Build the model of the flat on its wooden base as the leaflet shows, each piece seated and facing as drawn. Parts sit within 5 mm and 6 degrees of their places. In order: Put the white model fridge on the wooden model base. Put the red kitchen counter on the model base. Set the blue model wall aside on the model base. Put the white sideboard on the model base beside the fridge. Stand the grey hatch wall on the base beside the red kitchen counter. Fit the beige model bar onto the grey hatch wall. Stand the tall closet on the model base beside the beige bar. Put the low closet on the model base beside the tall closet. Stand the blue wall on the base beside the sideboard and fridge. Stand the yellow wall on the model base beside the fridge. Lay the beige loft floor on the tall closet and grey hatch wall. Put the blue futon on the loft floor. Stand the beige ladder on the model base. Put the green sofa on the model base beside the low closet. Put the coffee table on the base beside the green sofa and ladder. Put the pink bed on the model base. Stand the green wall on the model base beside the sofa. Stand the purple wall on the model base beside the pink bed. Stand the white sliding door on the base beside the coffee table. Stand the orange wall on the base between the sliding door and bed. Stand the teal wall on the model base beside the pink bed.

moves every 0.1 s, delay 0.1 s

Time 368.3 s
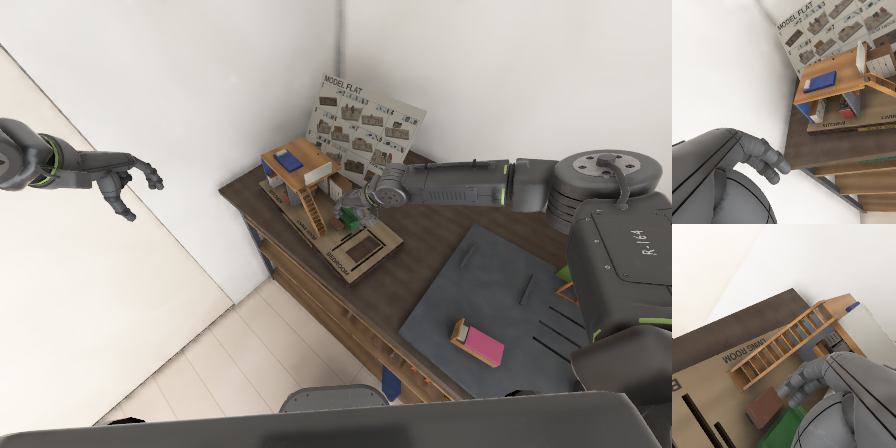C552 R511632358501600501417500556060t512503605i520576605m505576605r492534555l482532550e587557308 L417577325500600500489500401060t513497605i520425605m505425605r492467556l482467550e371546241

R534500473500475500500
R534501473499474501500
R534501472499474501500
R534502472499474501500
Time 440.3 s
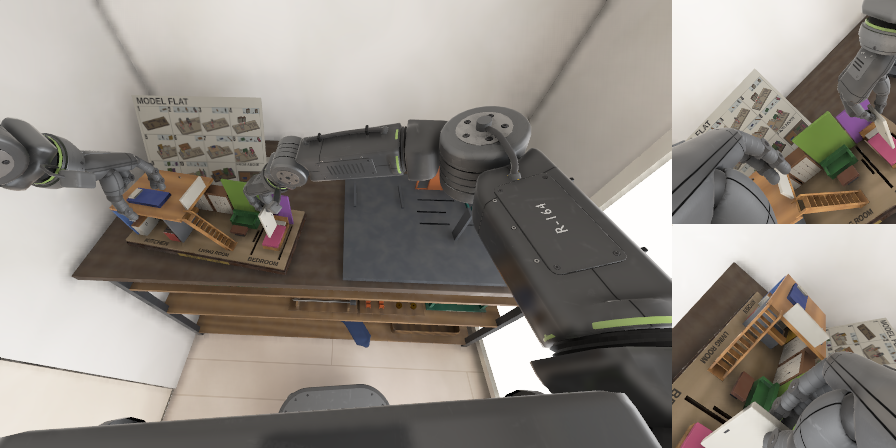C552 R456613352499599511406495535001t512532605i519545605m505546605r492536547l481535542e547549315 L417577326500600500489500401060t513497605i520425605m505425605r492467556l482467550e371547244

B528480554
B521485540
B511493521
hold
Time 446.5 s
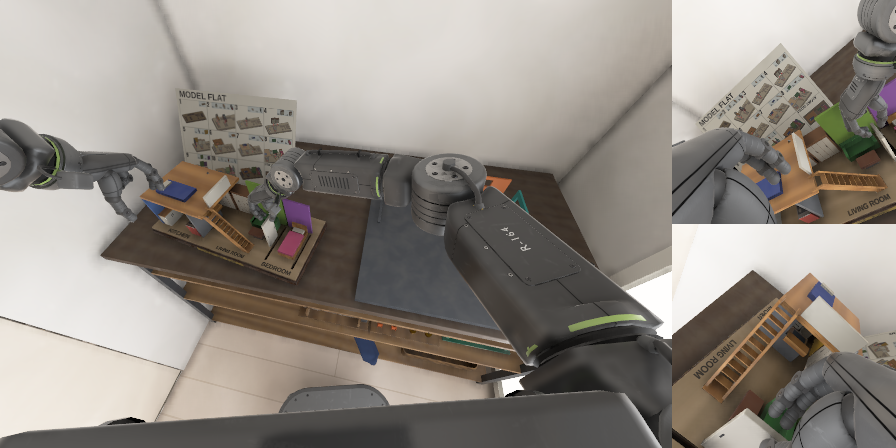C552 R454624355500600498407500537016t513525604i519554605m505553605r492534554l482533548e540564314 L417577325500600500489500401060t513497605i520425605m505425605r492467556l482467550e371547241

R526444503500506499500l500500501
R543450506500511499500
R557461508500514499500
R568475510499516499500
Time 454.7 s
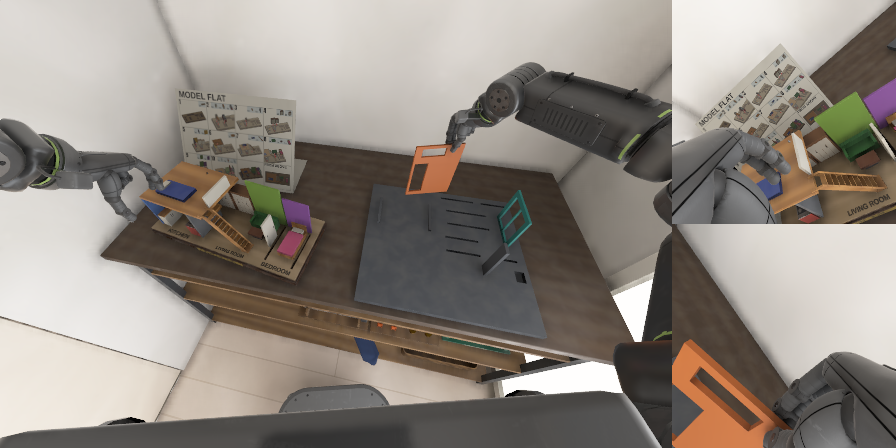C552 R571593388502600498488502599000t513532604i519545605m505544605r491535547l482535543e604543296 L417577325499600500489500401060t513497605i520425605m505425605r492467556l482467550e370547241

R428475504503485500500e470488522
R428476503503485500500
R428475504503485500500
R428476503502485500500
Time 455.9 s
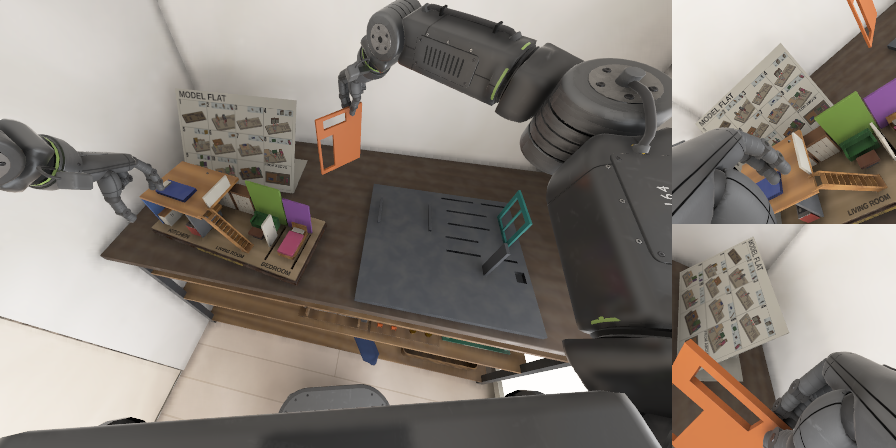C552 R505572393502600506443496582000t513532604i519545605m505544605r491535547l482535543e568535314 L417577325500600500489500401060t513497605i520425605m505425605r492467556l482467550e371547241

R469489501502493500500
hold
R495497499
L502499499
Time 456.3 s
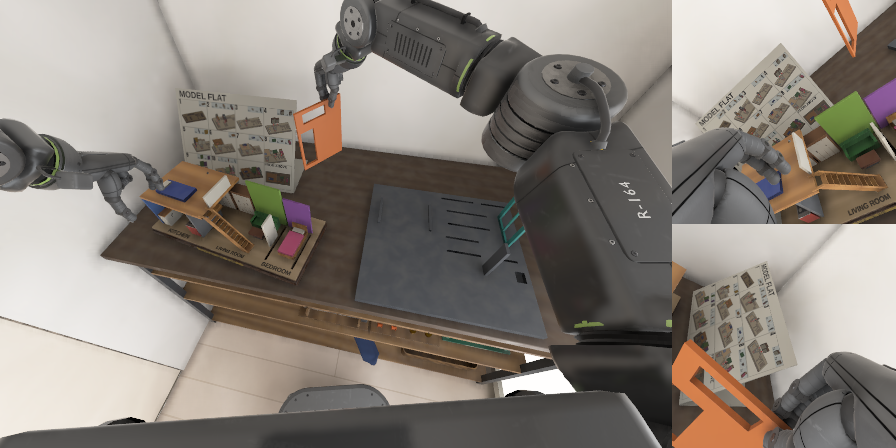C552 R495568394502600508437495577000t513532604i519545605m505544605r491535547l482535543e557535315 L417577325500600500489500401060t513497605i520425605m505425605r492467556l482467550e371547241

hold
hold
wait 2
R502499498
R503499498
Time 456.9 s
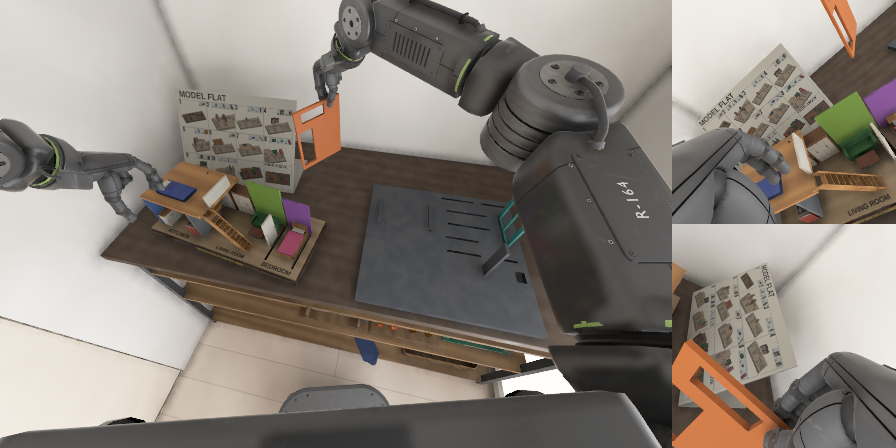C552 R495568394502600508437494577000t513532604i519545605m505544605r491535547l482535543e556535315 L417577325500600500489500401060t513497605i520425605m505425605r492467556l482467550e371547241

hold
R503499498
hold
hold
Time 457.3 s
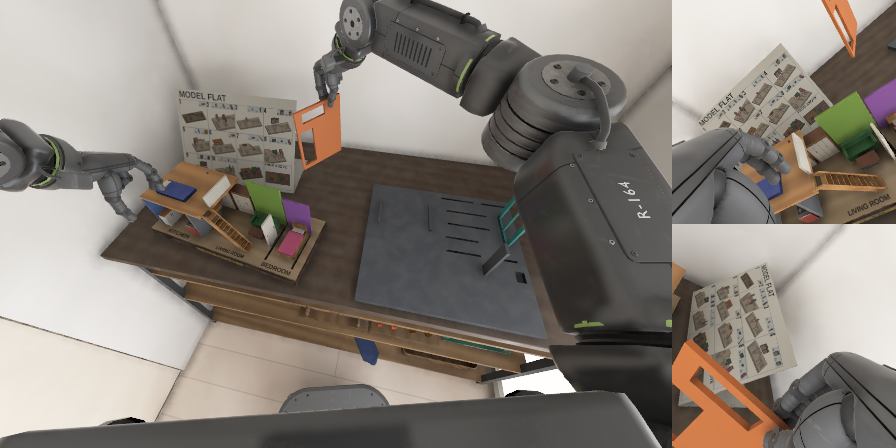C552 R495568394502600508437494577000t513532604i519545605m505544605r491535547l482535543e557535315 L417577325500600500489500401060t513497605i520425605m505425605r492467556l482467550e371547241

hold
B500500501
B497495508
B492487521
B487477536
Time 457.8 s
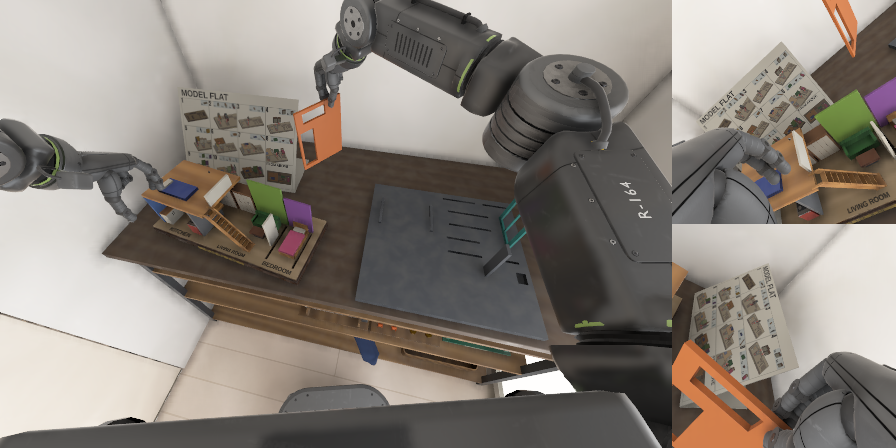C552 R496569394502600508437495577000t513532604i519545605m505544605r491535547l482535543e558535314 L417577325500600500489500401060t513497605i520425605m505425605r492467556l482467550e371547242

B483468549
B480461560
B478456568
B476453573
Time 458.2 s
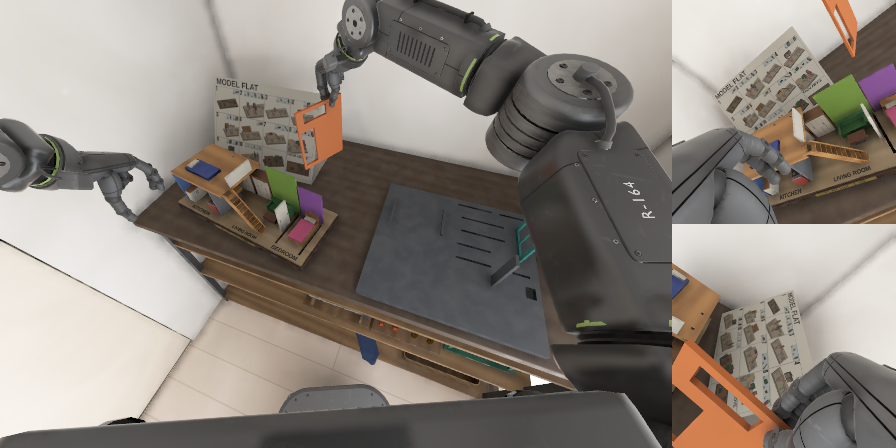C552 R496568394501600509437494577000t513532604i519545605m505544605r491535547l482535543e558535315 L417577325500600500489500401060t513497605i520425605m505425605r492467556l482467550e369547246

B476453574
B477455571
B479458565
B481464556
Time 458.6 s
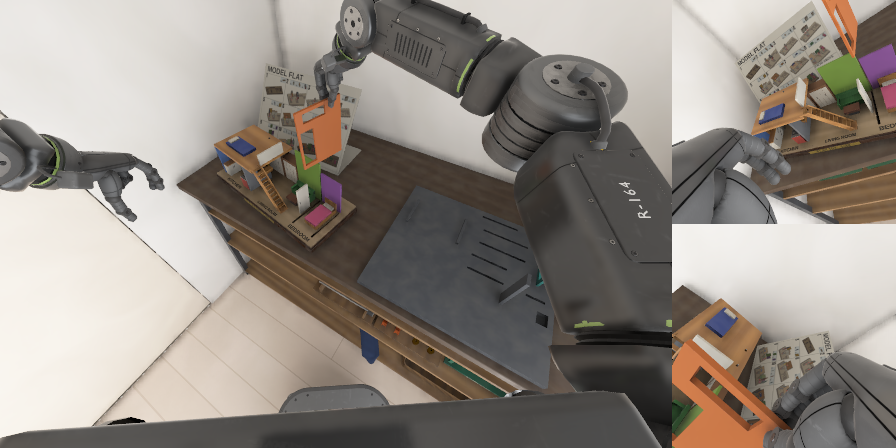C552 R495568394501600508437494577000t513532604i519545605m505544605r491535547l482535543e557535315 L417577325500600500489500401060t513497605i520425605m505425605r492467556l482467550e369547246

B485472543
B490482529
B495492514
hold
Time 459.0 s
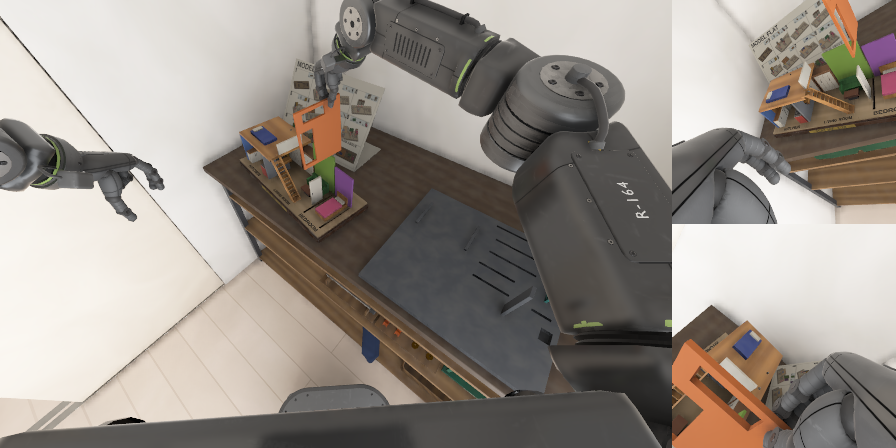C552 R495568395501600508437494577000t513532604i519545605m505544605r491535547l482535543e555535316 L416577325499600500489500401060t513497605i520425605m505425605r492467556l482467550e369547243

hold
hold
hold
hold
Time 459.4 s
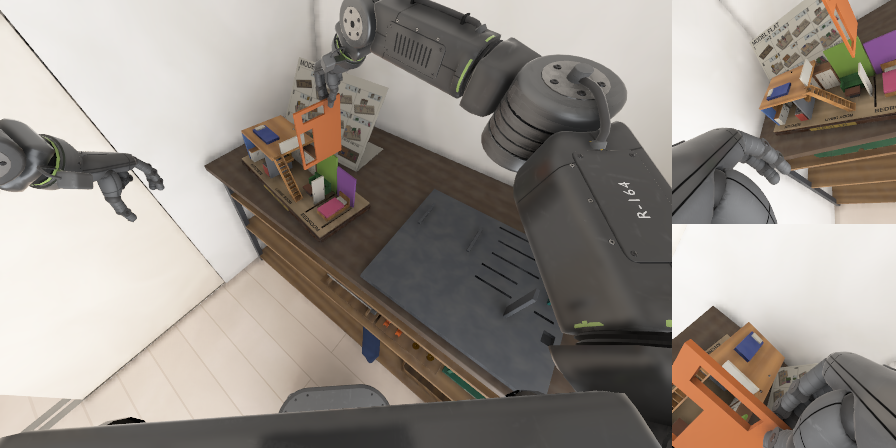C552 R495569394502600508437495577000t513532604i519545605m505544605r491535547l482535543e557535315 L417577325500600500489500401060t513497605i520425605m505425605r492467556l482467550e371547241

hold
hold
hold
R492509495499497499500
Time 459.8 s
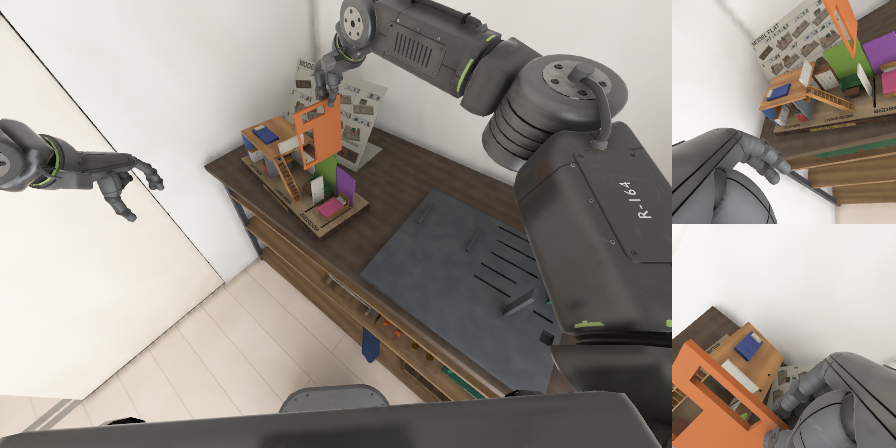C552 R495568394501600508437494577000t513532604i519545605m505544605r491535547l482535543e557535315 L417577325500600500489500401060t513497605i520425605m505425605r492467556l482467550e371547241

R484518492498495499500
R483531492497495499500
R488539494
R494544496
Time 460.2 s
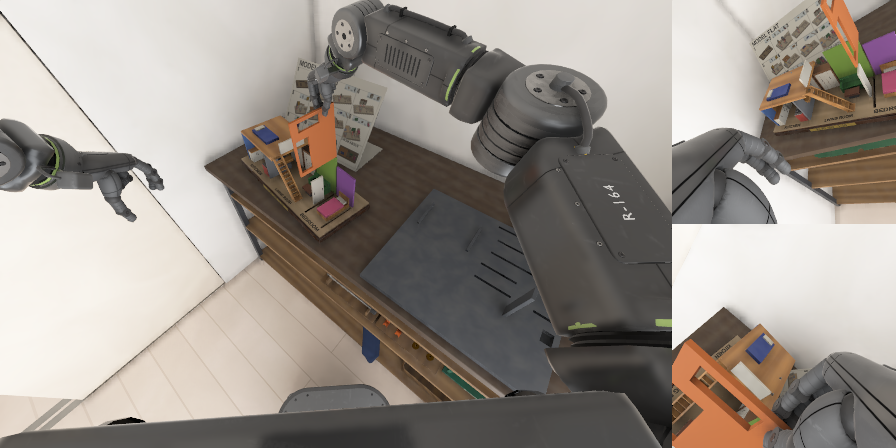C552 R491574393502600506434497575000t513532604i519545605m505544605r491535547l482535543e554537316 L417577325500600500489500401060t513497605i520425605m505425605r492467556l482467550e371547241

R499547498500499500500
R501547498
R501547498e498521502
R501548498
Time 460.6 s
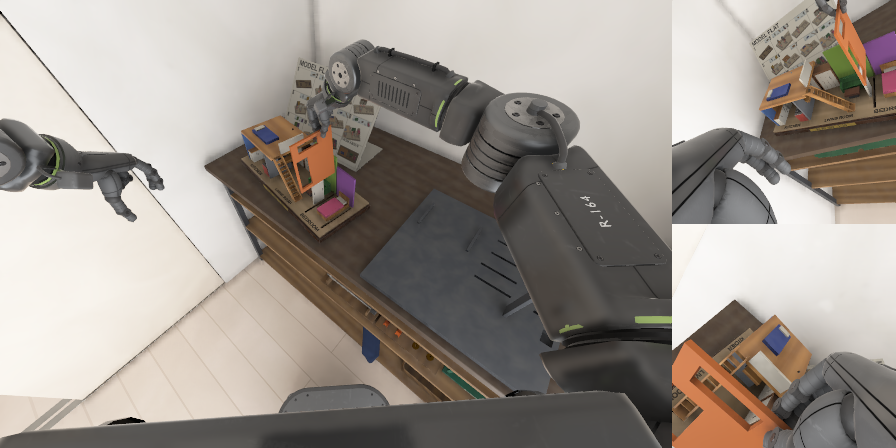C552 R490589392502600506433497574000t513532604i519545605m505544605r491535547l482535543e554544316 L417577325500600500489500401060t513497605i520425605m505425605r492467556l482467550e371547241

R501547498
R501545498
R501541498
R501529498
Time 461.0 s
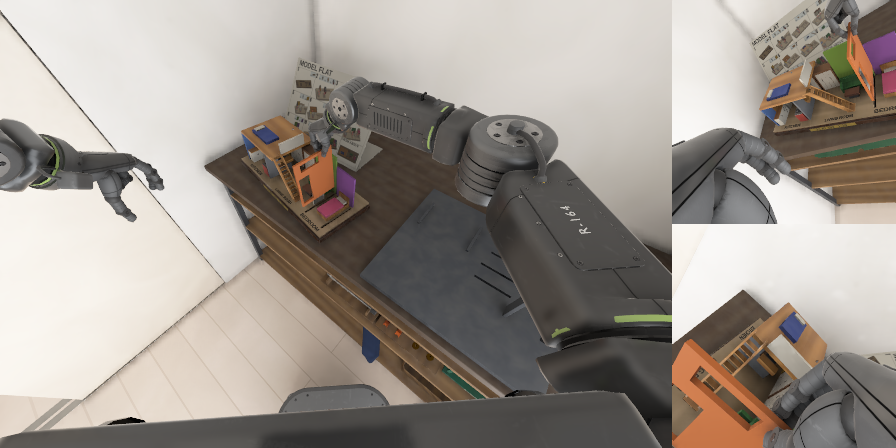C552 R490604392503600506433497574000t513532604i519545605m505544605r491535547l482535543e554551317 L417577325500600500489500401060t513497605i520425605m505425605r492467556l482467550e371547241

hold
hold
R501501498t504530484r500501500
hold
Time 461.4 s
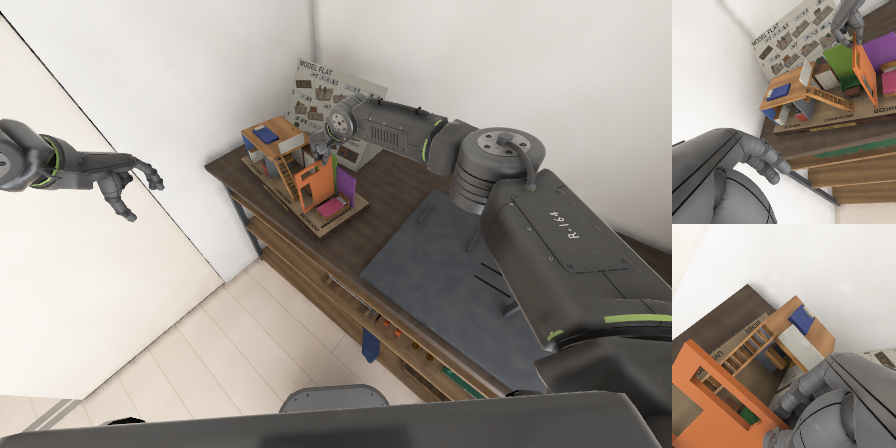C552 R490609392503600506433497574000t513532604i519545605m505544605r491535547l482535543e553555317 L417577325500600500489500401060t513497605i520425605m505425605r492467556l482467550e371547241

hold
R503501505
R504502511
R504502511
hold
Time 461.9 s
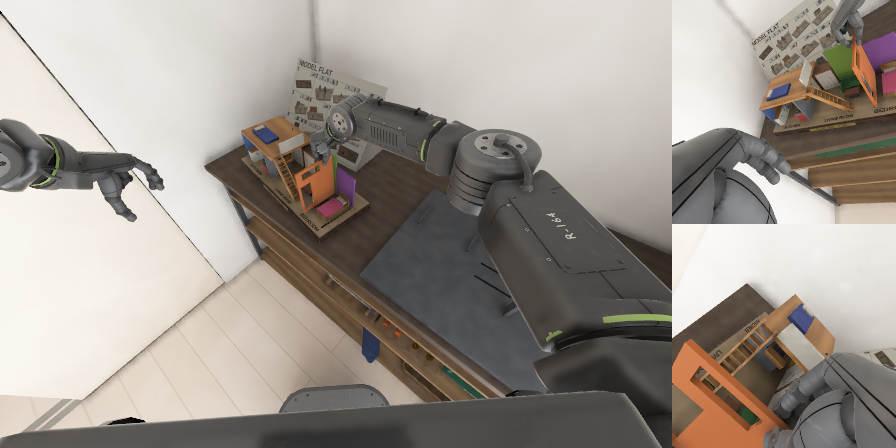C552 R490610394502600506433497574000t513532604i519545605m505544605r492536547l482535543e552556317 L417577325500600500489500401060t513497605i520425605m505425605r492467556l482467550e371547241

hold
hold
R502499498500500500500
hold
R501499498
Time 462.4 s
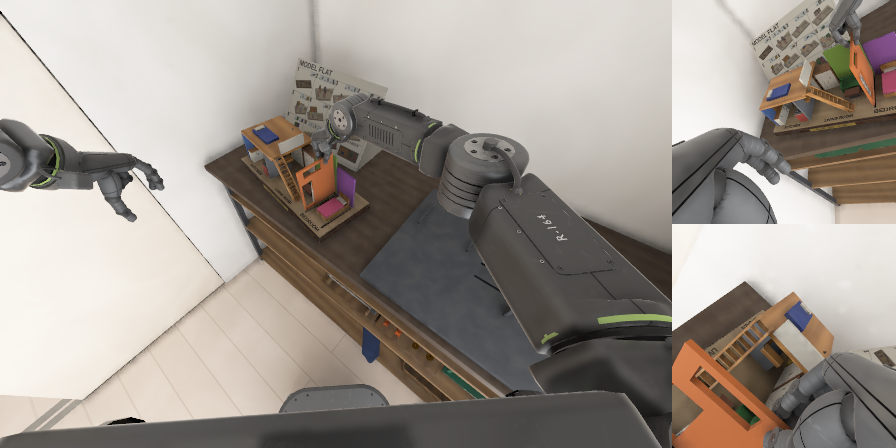C552 R491610396503600506433497574000t513532604i519545605m505544605r492536547l482535543e549557316 L417577325500600500489500401060t513497605i520425605m505425605r492467556l482467550e371547241

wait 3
R501500498
R501502498
R501504498
R501505498
R501505498
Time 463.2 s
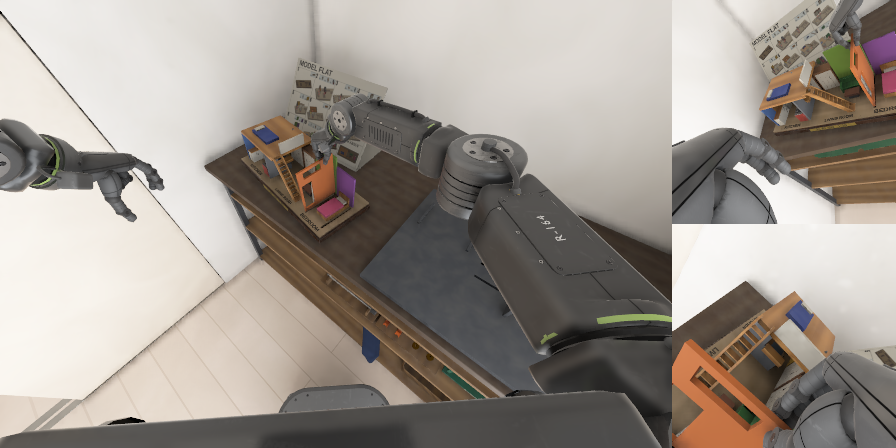C552 R491611395503600506433498574000t513532604i519545605m505544605r492536547l482535543e549557316 L417577325500600500489500401060t513497605i520425605m505425605r492467556l482467550e371547241

R501504498499499501500
R505506501497499503500
R508508504496500505500
R508510504496500505500
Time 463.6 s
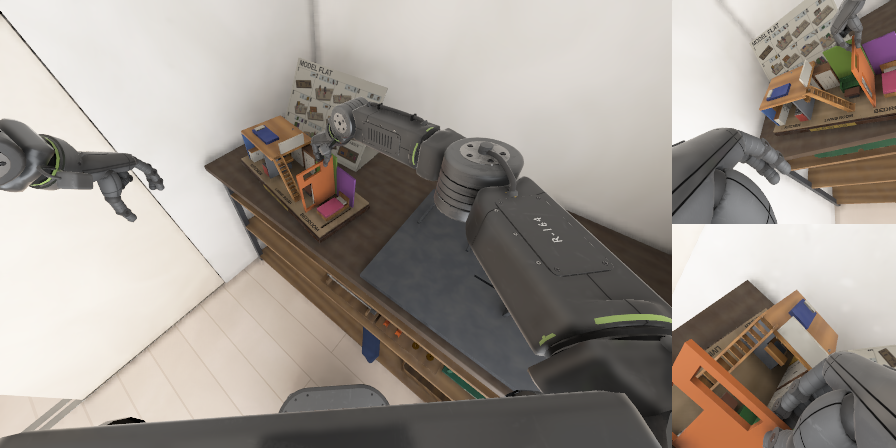C552 R491613395502600504432498574000t513532604i519545605m505544605r492536547l482535543e548559316 L417577325500600500489500401060t513497605i520425605m505425605r492467556l482467550e371547241

R506510502
hold
hold
hold
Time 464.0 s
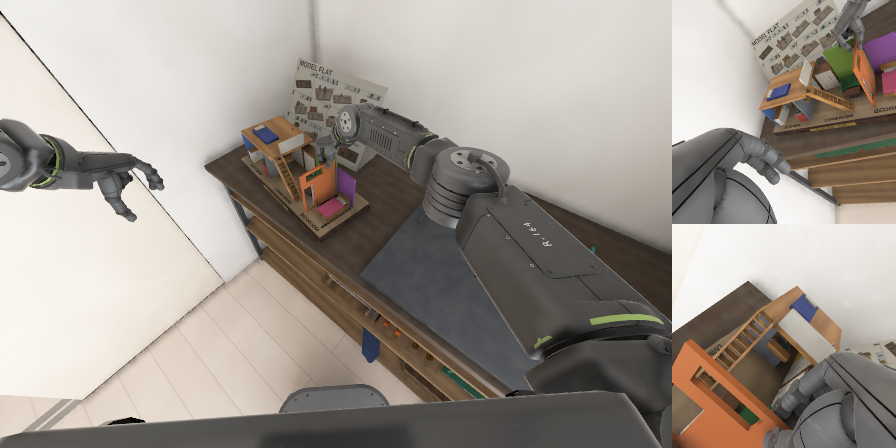C552 R492616397498600501432498574000t513532604i519545605m505544605r492536547l482535543e545562315 L417577325500600500489500401060t513497605i520425605m505425605r492467556l482467550e371547241

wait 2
Rt502516494i499491496m499492496
Rt501500500i500499500m500499500
Rt500499500i500501500m500501500
Rt500499500i500502500m501502500
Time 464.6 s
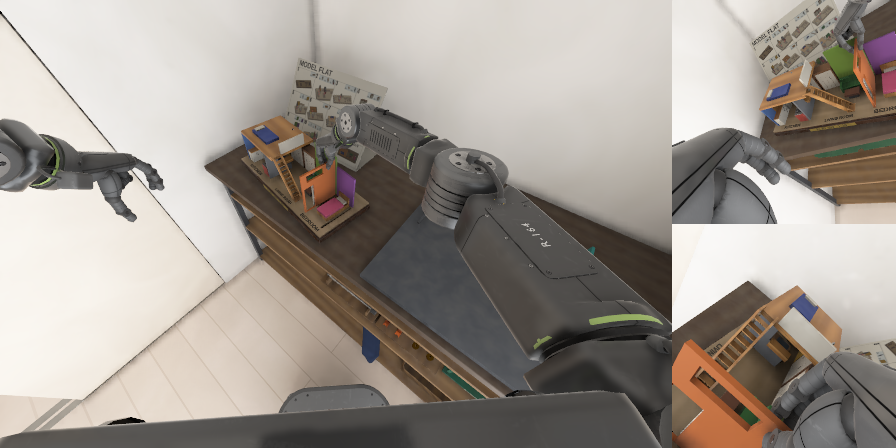C552 R492616397498600501432498574003t513530605i519545606m505545605r492536547l482535543e545562315 L417577325500600500489500401060t513497605i520425605m505425605r492467556l482467550e371547241

Rt500499499i500502499m500502499
Rt500498500i500503500m500503500
Rt500494500i500507500m500507500r500500501l500500501
Rt500496500r500498505l501498503
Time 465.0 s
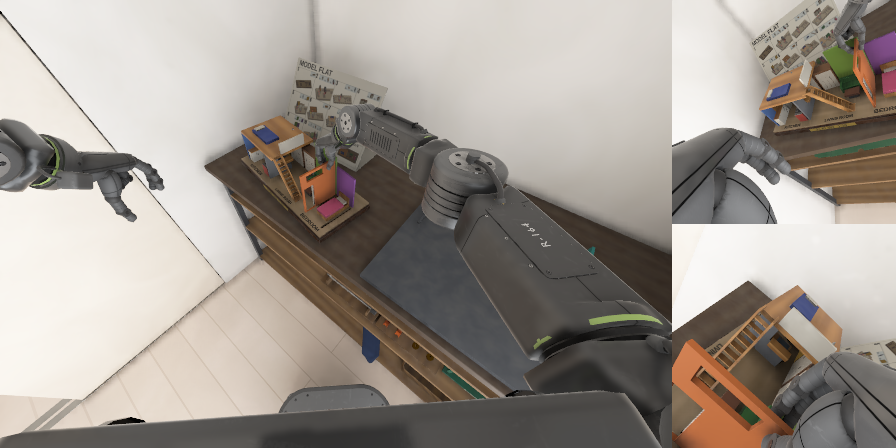C552 R492616397498600501432498574008t512528604i519548605m505548605r492536547l482535543e545562315 L417577325500600500489500401060t513497605i520425605m505425605r492467556l482467550e371547241

Ri501504500r500499504l500498504
Rl500499502
R501495498r500500502l500500501
R501487498l500500501
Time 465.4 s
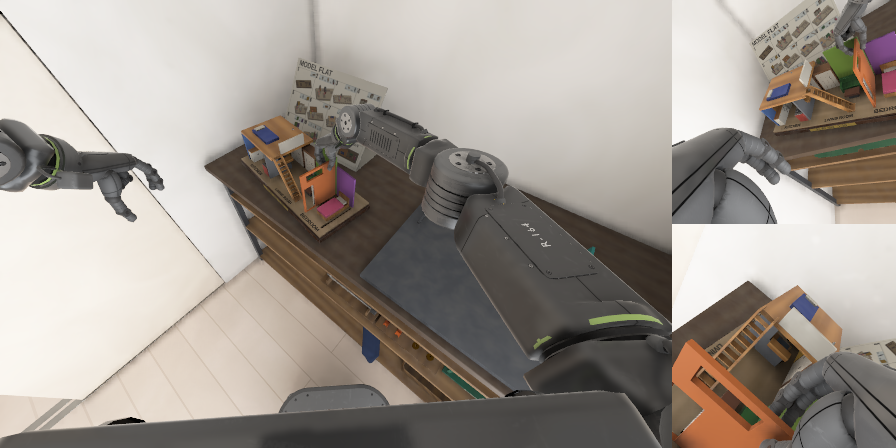C552 R492616397498600501432498574016t513525604i520554605m505554605r492535552l482533547e545562315 L417577325500600500489500401060t513497605i520425605m505425605r492467556l482467550e371547241

R504473497r500500502
R508459495r500500502l500500501
R521458489t500499500i500501500m500501500l500500501e541475503
R539470479500499500500l501500501e562478499
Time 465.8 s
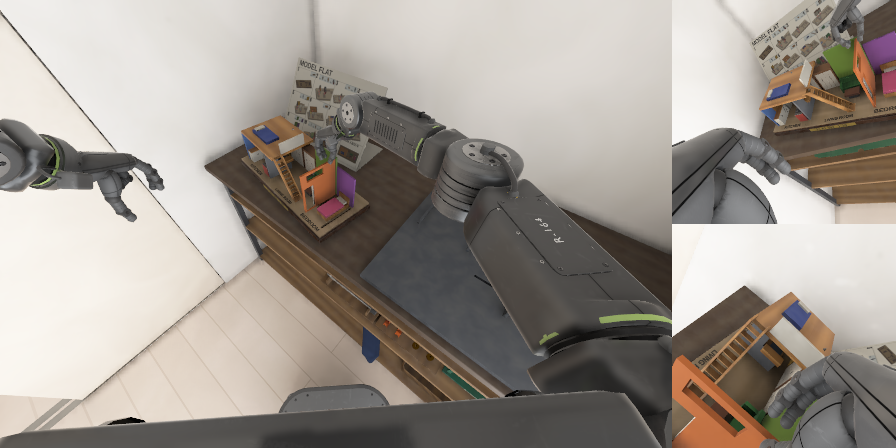C552 R493608397498600501432498574016t513525604i520554605m505554605r492534554l482533548e549559316 L417577325500600500489500401060t513497605i520425605m505425605r492467556l482467550e371547241

R555485471r500500501l501500501e578484491
R565496465499498500500l500500501e582491484
R569502463l500500501e578495479
R569504462499498500500l500500501
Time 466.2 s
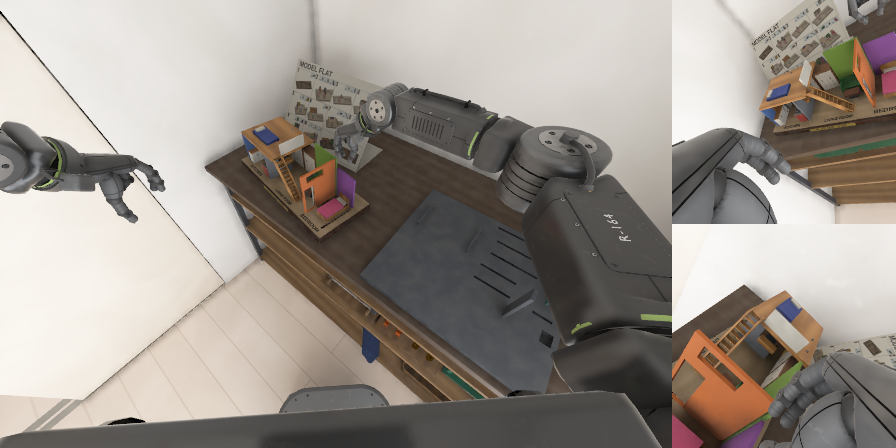C552 R509604389498600502432497573018t513524604i520555605m505555605r492534555l482533549e570553315 L417578325500600500489500401060t513497605i520425605m505425605r492467556l482467550e371547241

R569505463499498500500
R569504463
R570505463498498500500
R570505463
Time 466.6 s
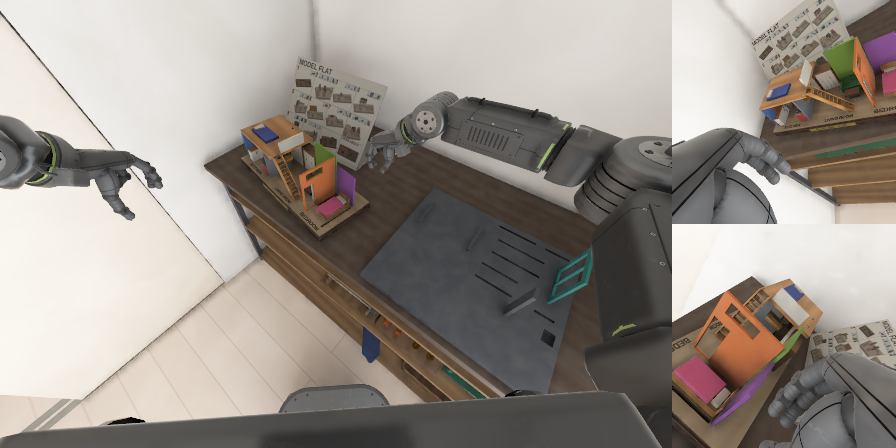C552 R530603378498600502431497572018t513524604i520555605m505555605r492534555l482533550e592551306 L417576325500600500489500401060t513497605i520425605m505425605r492467556l482467550e371547241

R570505463499498500500e550501455
R569505464499498499500
R569505464499498499500
R569505464499498499500
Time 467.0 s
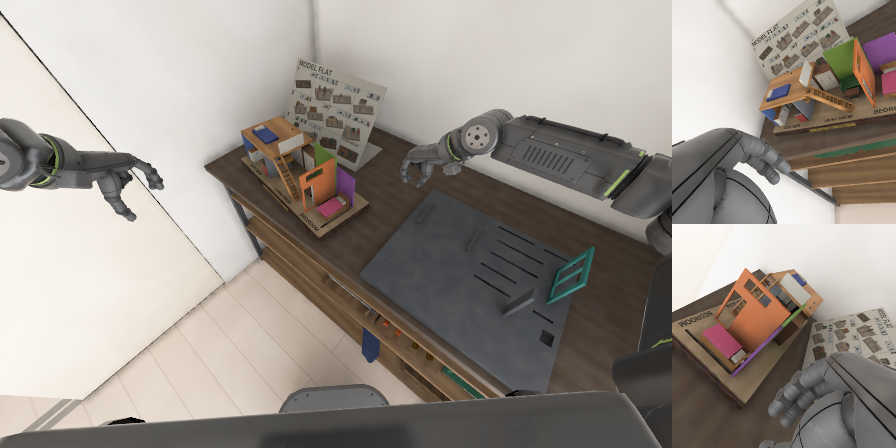C552 R550606368498600501429498571018t513524604i520555605m505555605r492534555l482533550e608553292 L417577325500600500488500401060t513497605i520425605m505425605r492467556l482467550e370547241

R570505464
R570506464499498500500
R570505464499498500500
R569505464
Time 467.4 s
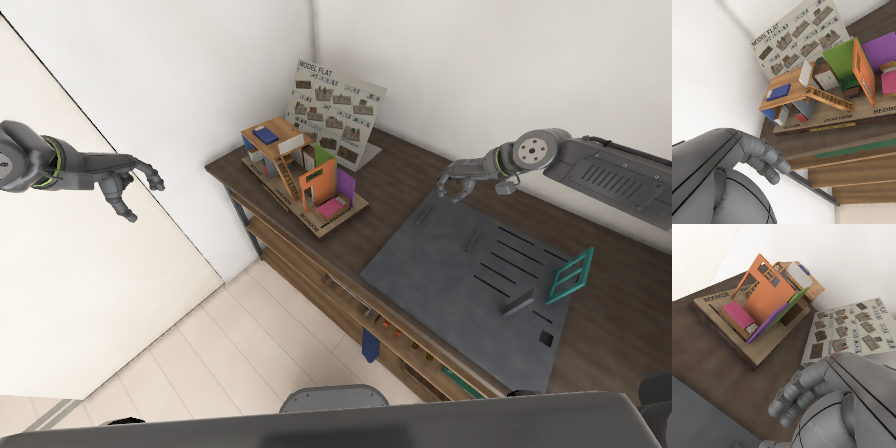C552 R572608357499600501428498569018t513524604i520555605m505555605r492534555l482533550e619554277 L417577325500600500489500401060t513497605i520425605m505425605r492467556l482467550e370547241

R569505464499498499500
R569505464
R569505464499498499500
R568504464
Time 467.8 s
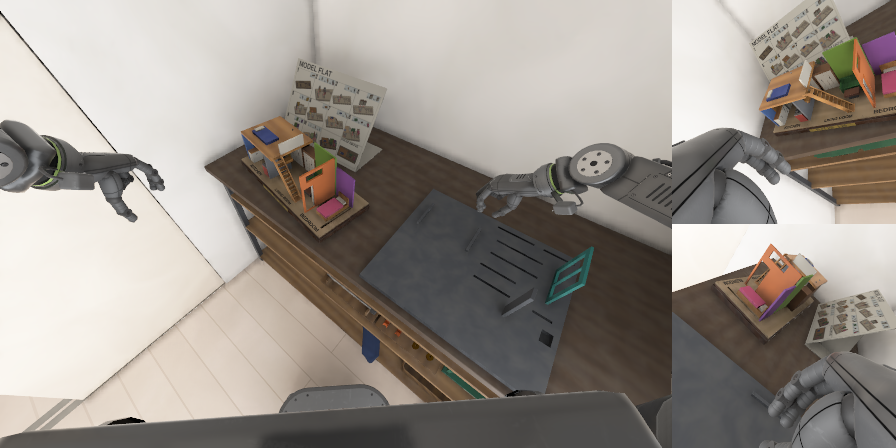C552 R593610346499600500427499568018t513524604i520555605m505555605r492534555l482533550e626553262 L417577325500600500489500401060t513497605i520425605m505425605r492467556l482467550e370547241

R568504464500498500500
R568505464
R568504464500498499500
R568505464
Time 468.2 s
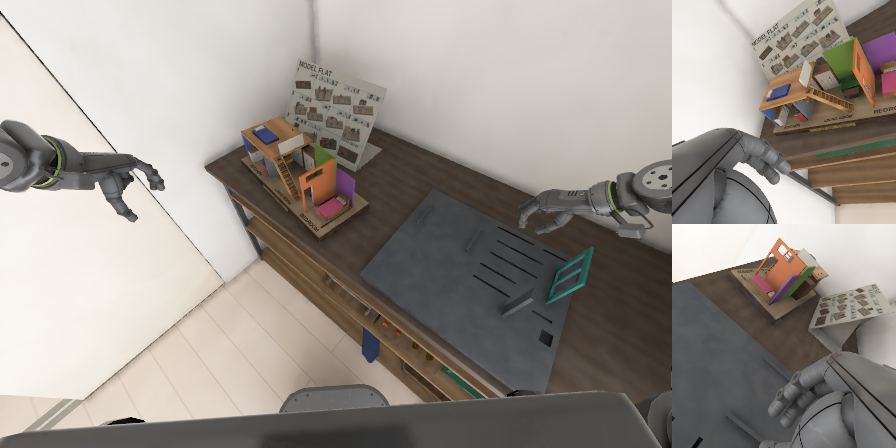C552 R614611336499600501425499567018t513524604i520555605m505555605r492534555l482533550e628552251 L416577325500600500489500401060t513497605i520425605m505425605r492467556l482467550e370547242

R567504465499498499500e501500487
R566504465e501502492
R558508469e500503498
R545514476500499499500e500503503
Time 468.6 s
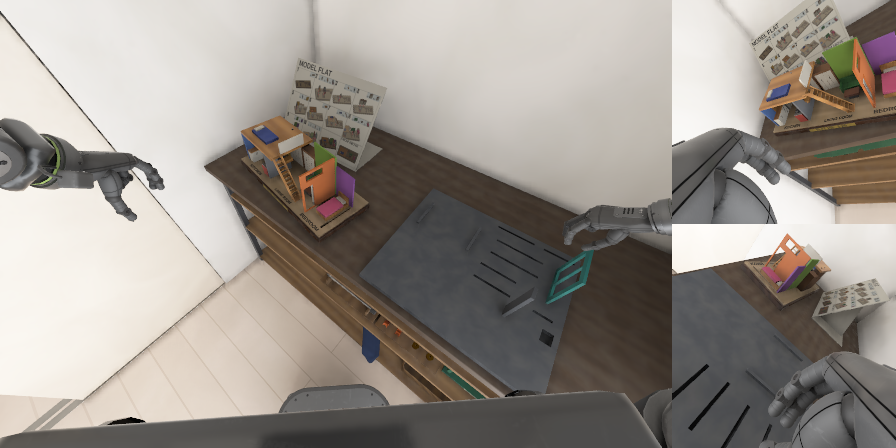C552 R635612325499600500424500565018t513524604i520555605m505555605r492534555l482533550e629550246 L416577325500600500489500401060t513497605i520425605m505425605r492467556l482467550e370547242

R529516484e500503506
R515512491e500502506
Re500501503
hold
